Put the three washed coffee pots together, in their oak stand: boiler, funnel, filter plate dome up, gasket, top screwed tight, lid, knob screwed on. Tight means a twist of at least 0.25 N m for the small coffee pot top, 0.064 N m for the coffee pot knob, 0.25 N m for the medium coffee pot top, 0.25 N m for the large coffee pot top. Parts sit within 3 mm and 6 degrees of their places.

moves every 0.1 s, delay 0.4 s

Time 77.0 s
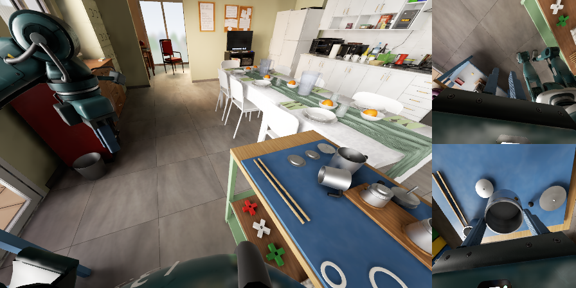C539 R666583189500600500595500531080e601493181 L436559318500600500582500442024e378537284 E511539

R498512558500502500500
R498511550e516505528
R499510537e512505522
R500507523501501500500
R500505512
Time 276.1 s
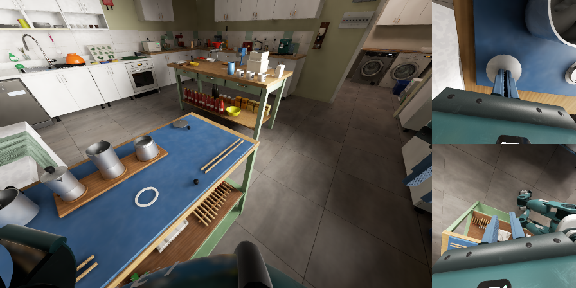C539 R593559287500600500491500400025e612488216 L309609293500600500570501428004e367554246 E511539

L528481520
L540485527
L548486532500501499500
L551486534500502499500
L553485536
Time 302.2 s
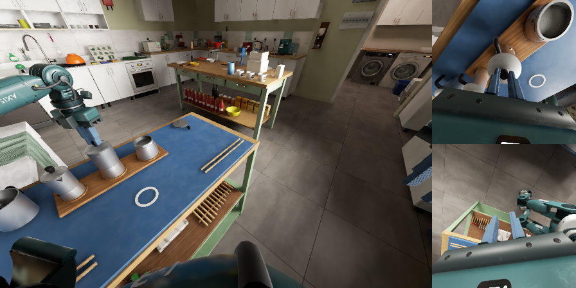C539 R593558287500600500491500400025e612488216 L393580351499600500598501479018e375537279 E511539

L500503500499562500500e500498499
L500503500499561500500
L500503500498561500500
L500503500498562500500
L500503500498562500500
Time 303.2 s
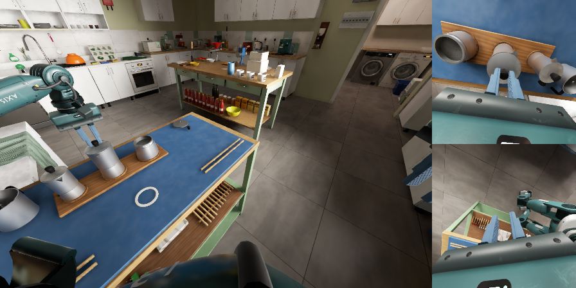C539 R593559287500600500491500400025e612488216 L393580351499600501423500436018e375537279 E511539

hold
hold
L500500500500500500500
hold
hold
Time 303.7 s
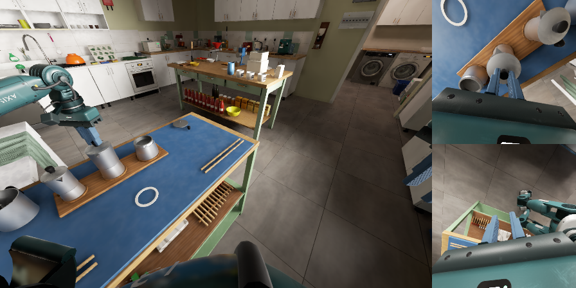C539 R593559287500600500491500400025e612488216 L393580351500600501400500507018e375537279 E511539

hold
L500502500500478500510
L500503500500455501509
L500503500500445501500
L500500500501445500500
L500499500501444500500
L500499500501444500500
L500500500500445500500e501497501
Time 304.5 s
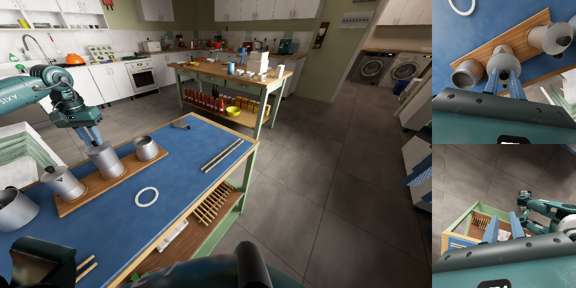C539 R593559287500600500491500400025e612488216 L393581350499600500403499476026e375537279 E511539

L500500500500444500500
L500499500501445500500
L500500500501444501500
L500500500501444501500
L500499500501444500500
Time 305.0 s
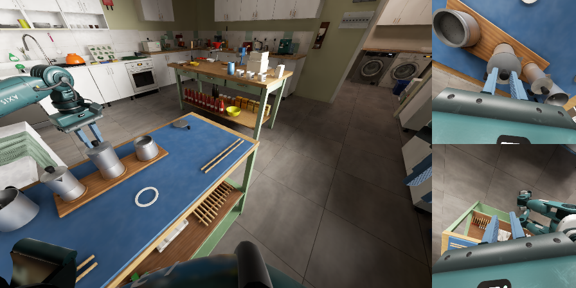C539 R593558287500600500491500400025e612488216 L393581350499600500479499402027e375536279 E511539

L500500500501444500500
L500500500500445500500e500498499
L500500500500445500500
L500499500501445501500
L500500500501445501500
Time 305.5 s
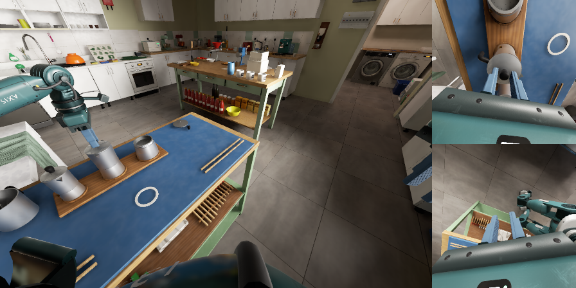C539 R593558287500600500491500400025e612488216 L393581351499600500565501424027e375537279 E511539

L500500500501444500500
L500500500500444500500e501496500
L500499500500447500474
L500498500501463501500
hold
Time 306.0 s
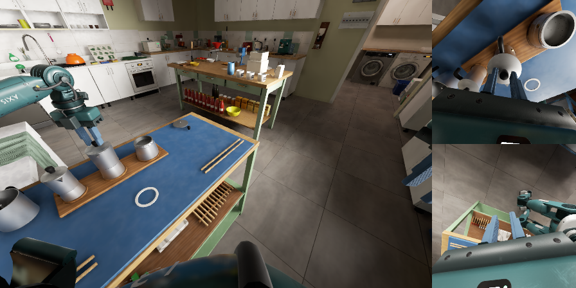C539 R593559287500600500491500400025e612489216 L393581351499600500597501525027e375537279 E511539

L500502500500517500500
L500504500499545499500
L500505500499557500500
L500507500499558500500
L500507500499557500500
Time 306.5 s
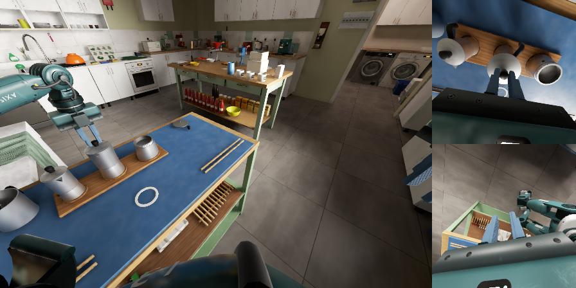C539 R593558287500600500491500400025e612488216 L393580350499600500565500576018e375536278 E511539

L500507500498557500500
L500507500498557500500
L500507500498557499500e500499499
L500507500499557499500e500497500
L500507500499557500500
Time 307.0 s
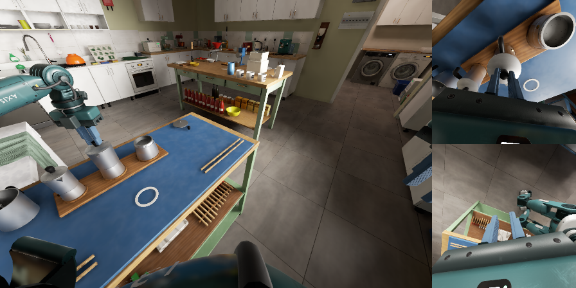C539 R593559287500600500491500400025e612489216 L393580351499600501599501486018e375537279 E511539

L500507500499557500500
L500507500498557500500
L500507500498557500500
L500507500498556500500
L500507500499557499500
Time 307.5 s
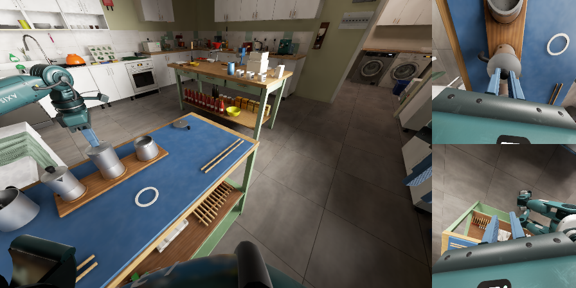C539 R593559287500600500491500400025e612489216 L393580351499600501549501413018e375536279 E511539

L500506500499558499500
L500505500499558499500
L500504500498558500500e501498501
L500504500498556500500e500498499
L500504500499553500500e500500500
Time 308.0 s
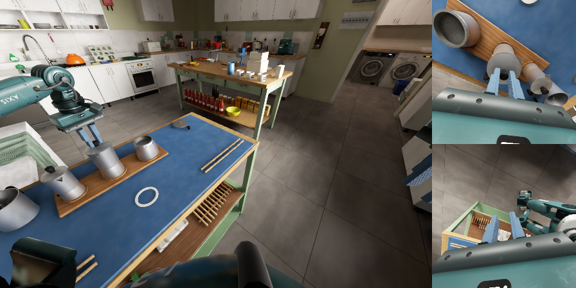C539 R593559287500600500491500400025e612489216 L393581351499600500451500413018e375537279 E511539

L500504500499534500500
L500504500499514500500
hold
hold
L501502499
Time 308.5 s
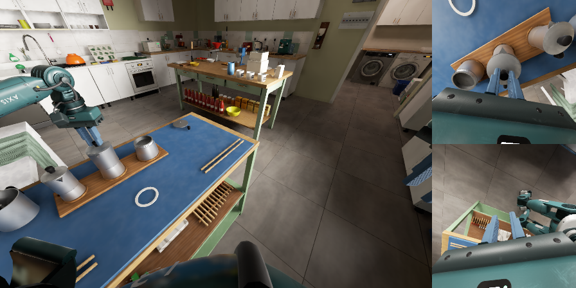C539 R593559287500600500491500400025e612489216 L394581351500600501400500495018e375537279 E511539

L502500499
hold
L501500499500500500513
hold
L500500500
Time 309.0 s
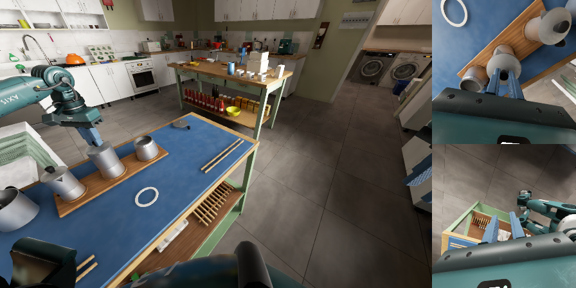C539 R593559287500600500491500400025e612488216 L394581350500600500400500507018e375537279 E511539

hold
L500499500
L500492500
L499484499
L497478496500497500500
L495477489500493500500
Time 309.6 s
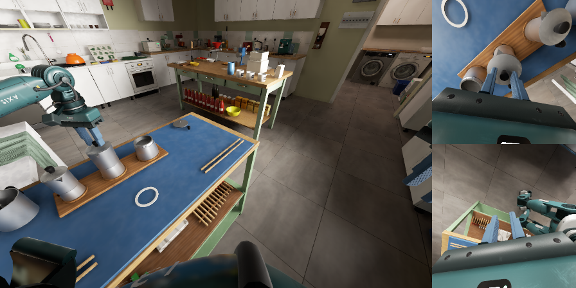C539 R593559287500600500491500400025e612488216 L394581350500600500400499507031e375537278 E511539

L488484475500483500500
L480495461500474500540
L474505449500467500540
L471510442500462500540
L470513439500460500540e491527441
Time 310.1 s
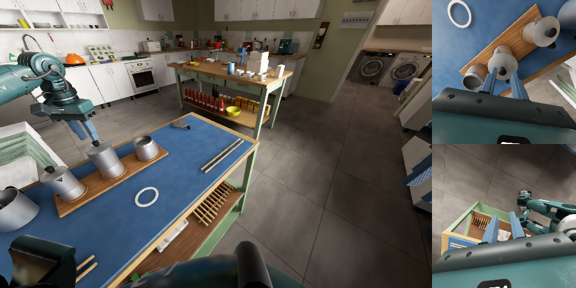C539 R593559287500600500491500400025e612488216 L393572347500600500400500500031e373537275 E511539

L471515440500460500540e496524440
L471517440500459499534e501512434
L470517439499460500500e507498431
L470516438499460500500e513485430
L470516440500460500500e518475433
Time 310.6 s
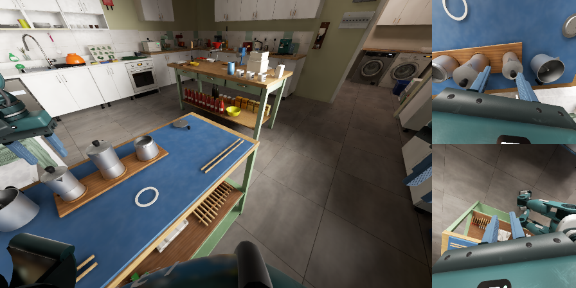C539 R593559287500600500491500400025e612488216 L379575321499600501417500445060e367546252 E511539

L470516439499460500500e523482440
L471514442500461500500e524495451
L474517447500465500500e523502460
Re500500500 L478520455500470500500e521505469
L485528470500480500500e515508480
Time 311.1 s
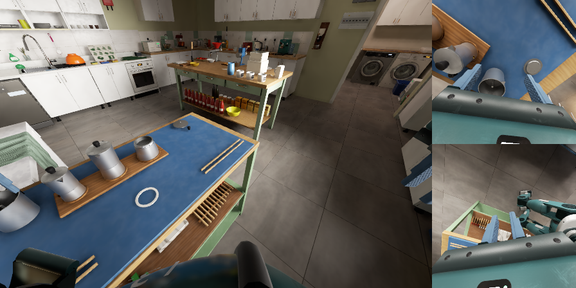C539 R593559287500600499491499400025e612489216 L363584289500600500477500403094e372544216 E511539

L491538483500489500500e509511489
L497543493499495500500e503512497
L499542497e500512501
L500529500e500510501
L500516500
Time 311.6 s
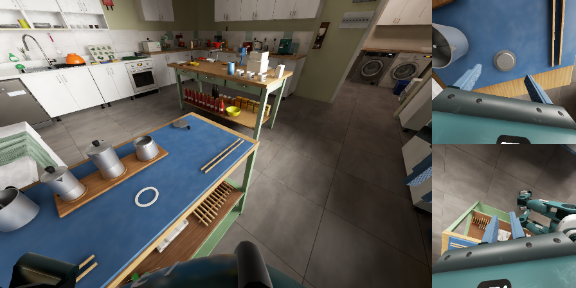C539 R593559287500600500491500400025e612489216 L351594264500600501534501406094e383544196 E511539

L500507500
hold
hold
hold
L501500500
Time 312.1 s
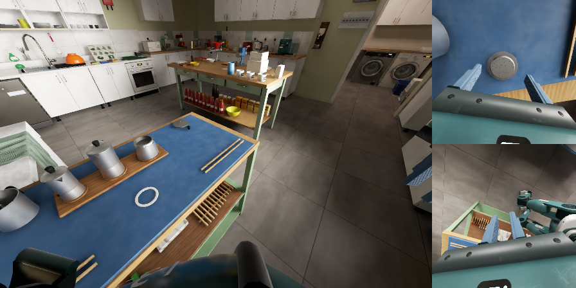C539 R593559287500600500491500400025e612489216 L350612262500600500539500408094e384550196 E511539

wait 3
L499506501
L498512502
L498516502
L499517501e498499502
L500514500e498496502
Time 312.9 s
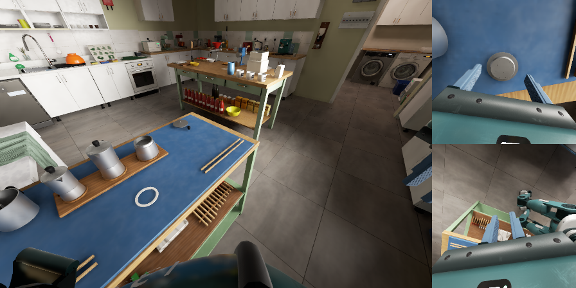C539 R593559287500600500491500400025e612489216 L350613262500600500538500408094e384550196 E511539

L500509500e497493503
L500505500e498495502
hold
L500501500500501500460
L500501500500501500460
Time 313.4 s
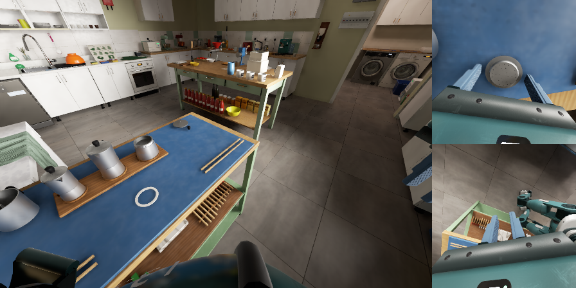C539 R593559287500600500491500400025e612489216 L349620263500600500538500408094e383550197 E511539

L500501499500500500460
L500501499499500500460
L500501499499500500490
L500501499500500499490
L500501499500500499490
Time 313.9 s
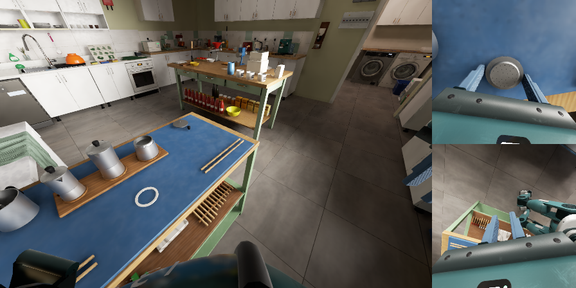C539 R593559287500600500491500400025e612488216 L349621263500600501538501407078e382548197 E511539

hold
hold
hold
hold
L500494500
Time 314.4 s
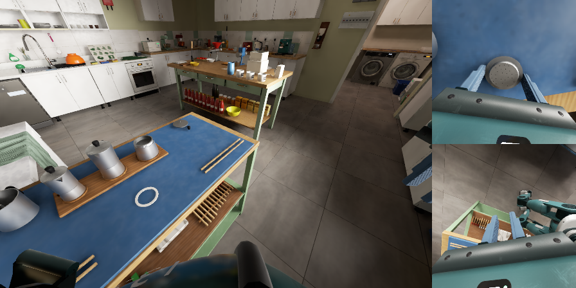C539 R593559287500600500491500400025e612488216 L349621263500600501538501407078e382548197 E511539

L500485500
L500469501
L501455502e502487496
L504448507e499488499
Re500499500 L508449515500499500500e495487506
L513459525e490488514
L518470534e485493522
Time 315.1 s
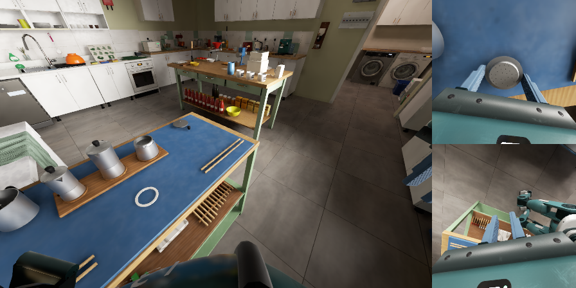C539 R593559287500600500491500400025e612488216 L349614263500600500538500407078e383545197 E511539

L524476545500499500500e480493533
L527479552e478495540
L530481554500499500500e478498547
L530481555500498500500e480500551
L530482556
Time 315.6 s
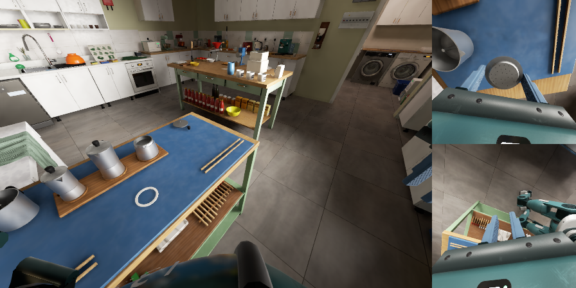C539 R593559287500600500491500400025e612488216 L355591272500600500538500408078e379540202 E511539

L530484555500499500500
L530486555500499500500
L530488556500498500500
L530489557
L530490557501499501500
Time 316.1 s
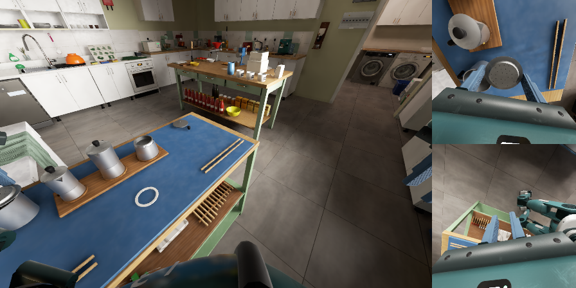C539 R593559287500600500491500400025e612488216 L372579304500600499541500409078e367538234 E511539

L530493557501499501500
L531496557501499500500
L531498557501499500500e525503558
L531500557501499501500e530500556
L528507552501499501500e531500547
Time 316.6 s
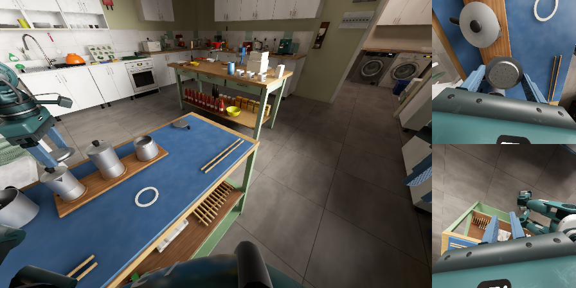C539 R593559287500600500491500400025e612488216 L386573330500600499543499410078e369541261 E511539

L524516546
L519528538501499500500
L516538532
L511541523
L507537516
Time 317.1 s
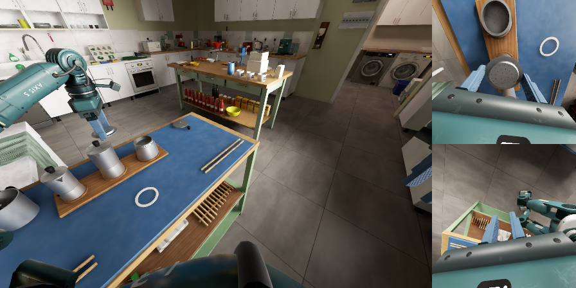C539 R593559287500600500491500400025e612488216 L403574360500600499545499411078e383543292 E511539

L503526508
L500514503
L500506501
hold
hold
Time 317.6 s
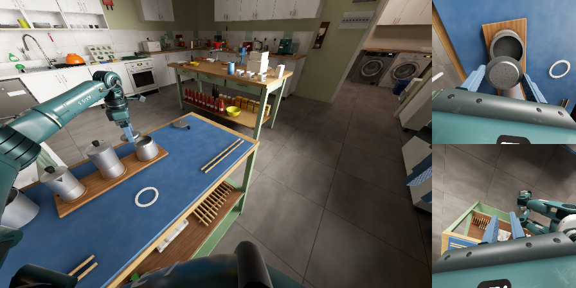C539 R593559287500600500491500400025e612488216 L411591375500600499546499411078e394548303 E511539

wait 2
L504500501
L509501503
L515501506
L517501507
L514501505
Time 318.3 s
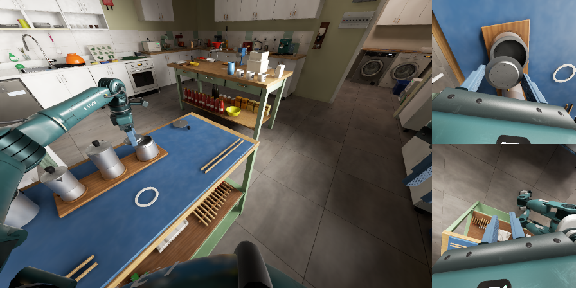C539 R593559287500600500491500400025e612488216 L412595376500600499546499411078e395549304 E511539

L508502503
L504503502
L501504501
L500505500
L499505499
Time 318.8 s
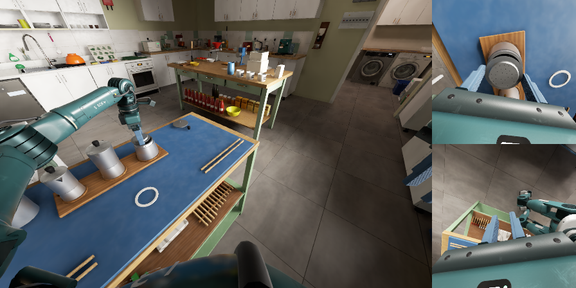C539 R593559287500600500491500400025e612488216 L418596378500600499546499411078e399550306 E511539

hold
L500501500
hold
hold
L500501500499500500513
